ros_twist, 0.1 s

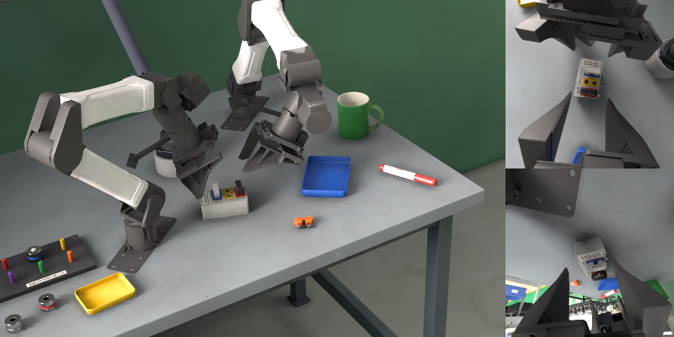R 133 -170 75, 37 22 -90, -46 89 2, 75. L 223 -106 110, -45 -33 -83, -47 88 -9, 60. Camera 841 -1529 1018, -33 79 -51, 93 35 -7

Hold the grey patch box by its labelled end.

right_twist: {linear: {x: 0.005, y: 0.005, z: -0.013}, angular: {x: 0.00, y: 0.00, z: 0.00}}
right_gripper: {position: 0.075}
left_twist: {linear: {x: 0.000, y: 0.000, z: -0.007}, angular: {x: 0.00, y: 0.00, z: 0.00}}
left_gripper: {position: 0.060}
